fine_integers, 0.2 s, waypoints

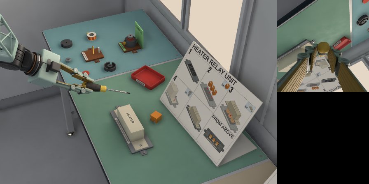R 838 -512 132, -1 -76 -65, 78 -41 47, 32. Base. Camera -397 -238 1206, 69 -28 -67, -38 -93 0
83830,-51206,13184,20998,9983,-4699,3237,0,0,0

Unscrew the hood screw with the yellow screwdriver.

82614,-52171,15884,22303,7010,-3115,41,-1,-1,1
